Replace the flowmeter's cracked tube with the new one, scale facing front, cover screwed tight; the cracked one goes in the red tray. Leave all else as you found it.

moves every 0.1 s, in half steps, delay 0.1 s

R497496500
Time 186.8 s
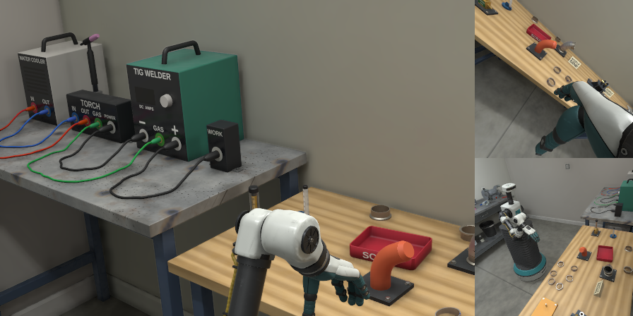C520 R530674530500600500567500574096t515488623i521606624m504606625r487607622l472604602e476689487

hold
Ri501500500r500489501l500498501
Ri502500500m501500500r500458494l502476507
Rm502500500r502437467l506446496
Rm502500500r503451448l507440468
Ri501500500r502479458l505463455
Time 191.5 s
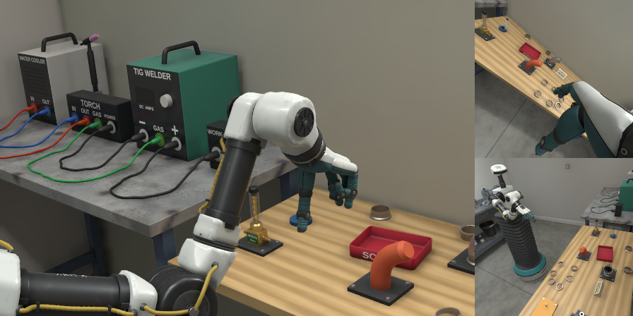C520 R530626530500600500567500574096t515488623i524605624m506606625r490540566l479539560e470638486

hold
hold
hold
hold
hold
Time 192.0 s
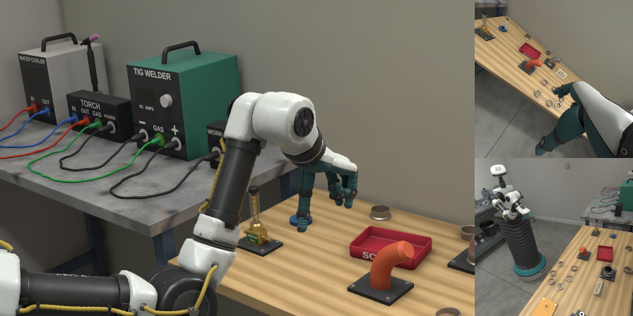C520 R530626530500600500567500574096t515488623i524605624m506606625r490540566l479539560e470638487

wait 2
B502501501
B506503503
B511506505
B516508507
B521510510
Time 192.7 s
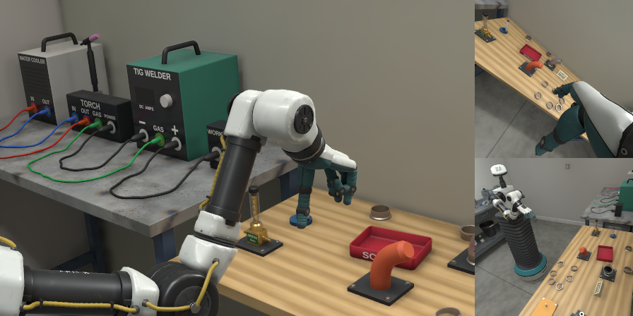C520 R530626534500600501566499575096t515488623i524605624m506606625r490540566l479539560e471638490

B525512512
B528515513
B531517515
B535518517
B539520519
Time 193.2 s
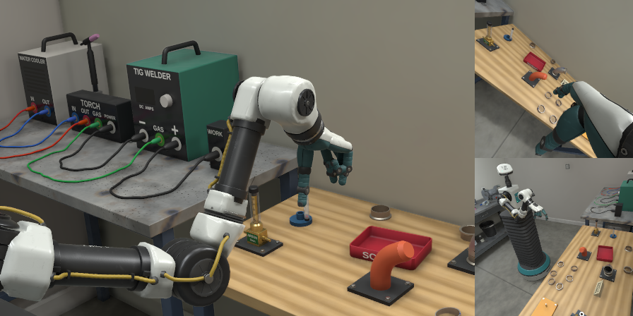C520 R532626559500600500562500578096t515488623i524605624m506606625r490540566l479539560e474638509

B541521520
B543523521
B545523521
B547524522
B548525523
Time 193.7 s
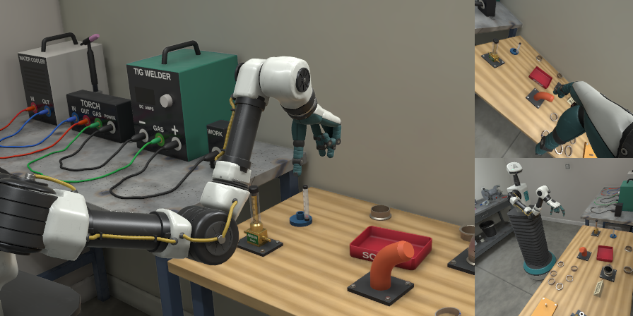C520 R532626596500600500556500583096t515488623i524605624m506606625r490540566l479539560e478638542

B549526524
B549526523
B548525523
B549525523
B547525523
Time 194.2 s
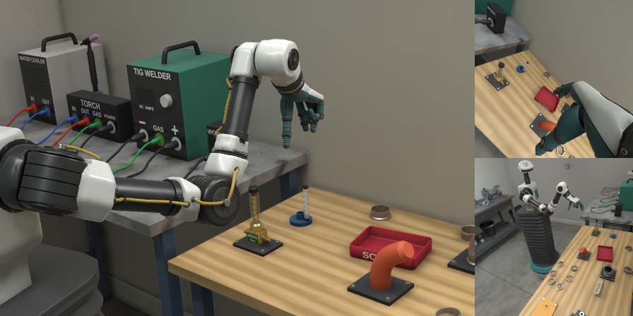C520 R528626639500600500549500587096t515488623i524605624m506606625r490540566l479539560e479638579

B545524522
B543523521
B542521520
B539520518
B536519517
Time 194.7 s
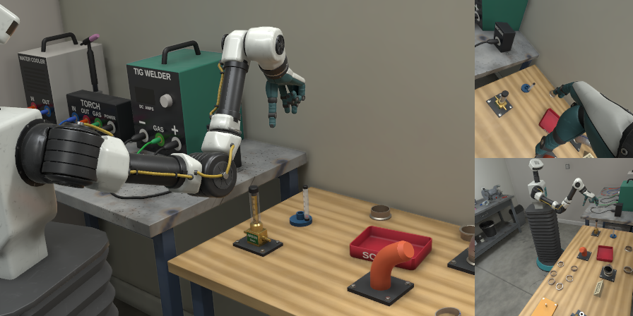C520 R521626677500600500542500591096t515488623i524605624m506606625r490540566l479539560e477638614

B532517516
B529515514
B525513512
B521511510
B517508508
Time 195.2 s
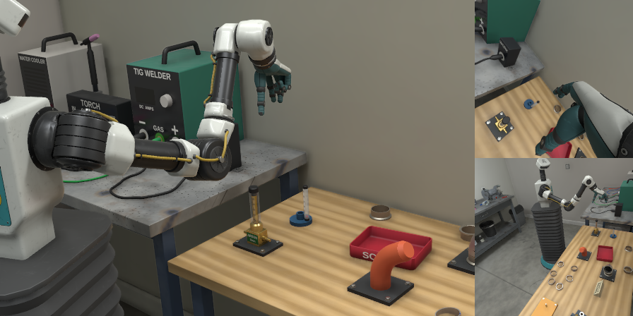C520 R514626703500600500537500593096t515488623i524605624m506606625r490540566l479539560e473638641

B512506506
B507503503
B503501501
hold
hold
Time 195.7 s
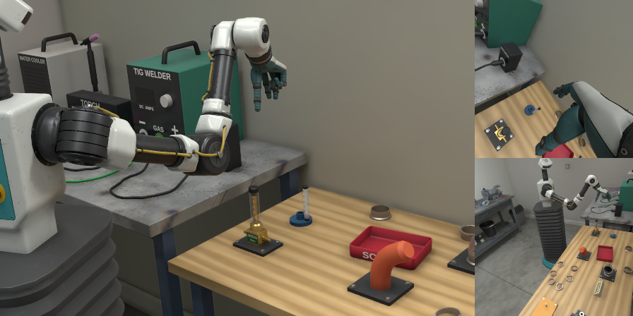C520 R513626708500600500536500593096t515488623i524605624m506606625r490540566l479539560e473638646

hold
hold
R494504501500508500500t500505501i500493501m500494500
R492514497500518500500t500512501i500485501m500488500
R489526494500530500500t500513501i500486501m500488500
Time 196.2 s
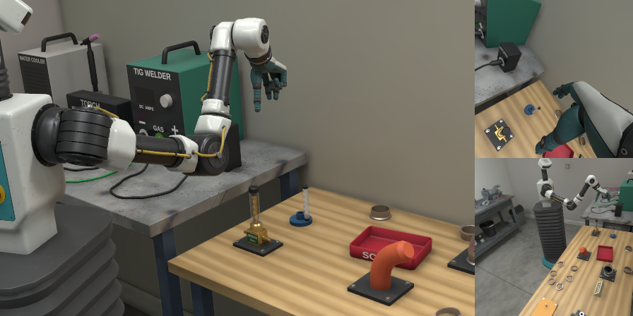C520 R513628709500600500540500591090t515494624i524597626m506600625r490540566l479539560e471639647

R486532495500540500500t500513500i500489500m500488500
R484542495500548500500t500512500i500489500m500488500
R481550496498556499500t500513500i500490500m500488500
R481554496498560499500t500512500i500489500m500488500
R481554496498562499500t500504500i500498500m500498500
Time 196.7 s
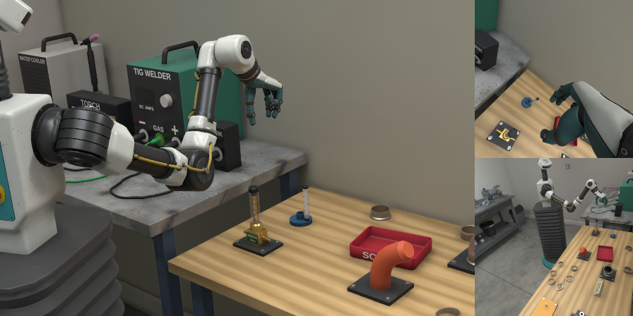C520 R509639708500600500574500567050t515514624i524578626m506580625r490540566l479539560e460649648

R482554494498562499500t501518497i499491498m500492498r500500498l500500498
R482554494498560499500t500503500i500498500m500496500r500500499l500500499
R482554494500560500500t500505500i500495500m500496500
R482554494500560500500t499495501i501502501r500500501l500500501
R482554494498562499500
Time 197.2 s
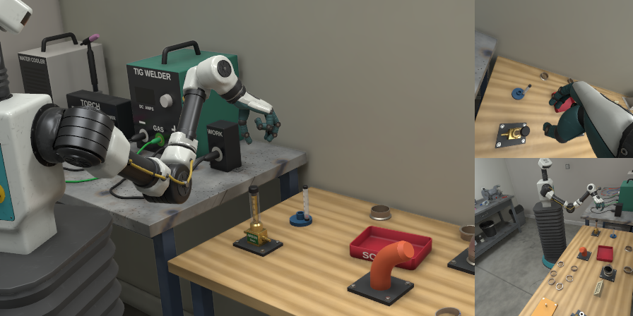C520 R506653706500600501598500521036t515522624i524573625m506575625r490540566l479539559e448656650

R480554493498562499500i500502500
R482554494498560499500
R482552494501560498500t500499500
R482552494500560500500
R484548495500556500500
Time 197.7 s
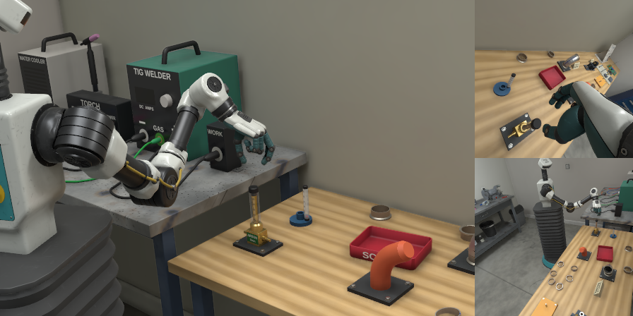C520 R502666705500600500597500475040t515519624i524575626m506575625r490540566l478539559e442657652

R487536498500544500500
R490524497500532500500
R491516496500522500500
R492512497500516500500
hold
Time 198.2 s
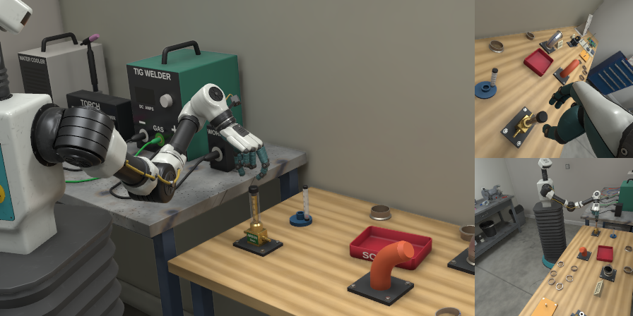C520 R500674705500600500585500447040t515519624i524575626m506575625r490540566l478539559e441655654

R497500498500504500500
hold
hold
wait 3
R496492499
R494492498
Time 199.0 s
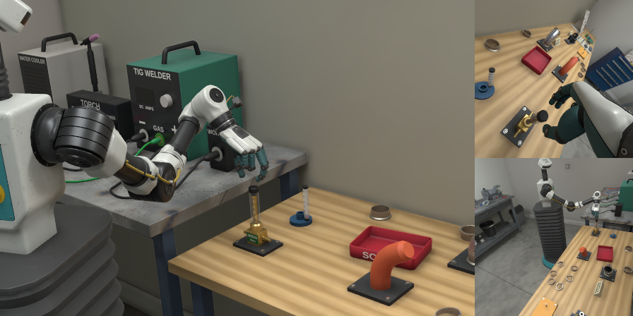C520 R500675705500600500583500444040t515519624i524575626m506575625r490540566l478539559e441655654

hold
hold
hold
R500516500500504500500t500501500i500499500
R502536501500510500500t501511498i500494499m500495499r500500499l500500499
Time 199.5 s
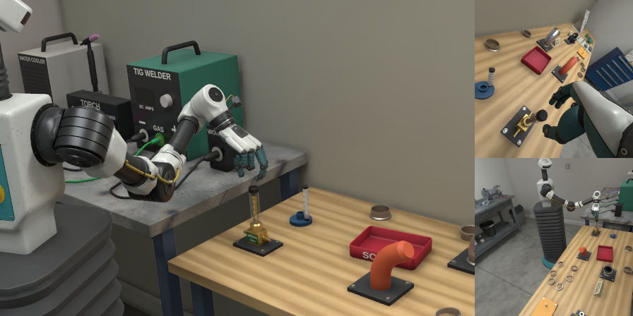C520 R500675705500600500583500444040t515519624i524574626m506575625r490540566l478539559e441655654

R503552500500516500500t500503500i500496500m500496500r500500499l501500500
R503550500501518498500t501512498i499494499m500494499l501500499
R501544498501526498500t500497501i500501501m500501501r500500501l500500501
R498534499501534498500i500501500m500501501
R498522499500536500500t499494501
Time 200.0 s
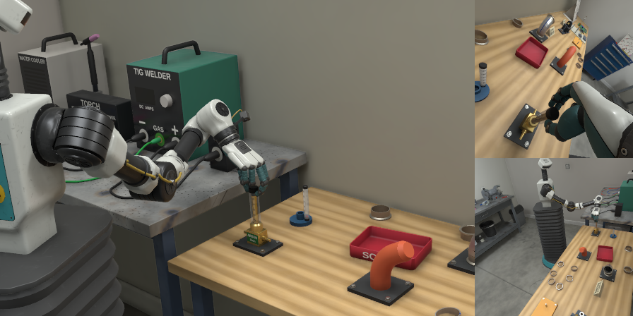C520 R501687705500600500573500431029t515526624i523570625m506570625r490540566l479539559e441655654

R498512499500532500500
R498504499500520500500t500499500
hold
hold
hold
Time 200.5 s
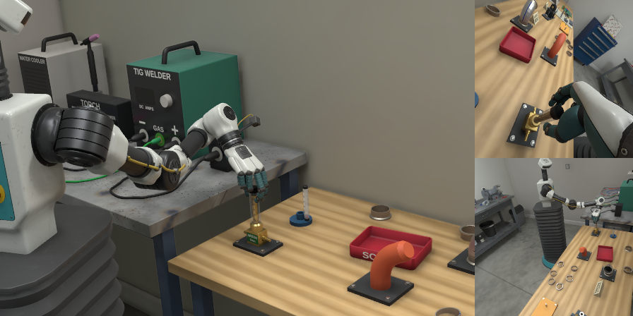C520 R501690705500600500559500419033t515523624i523570625m506571626r490540566l478539560e444649657

Rt500505500i500496500m500495500
R498498499
Rt500505500i500496500m500494500
R498498499500498500500t500504500i500496500m500494500
Rt500504500i500496500m500494500
R497498498500496500500t500501500i500496500m500500499
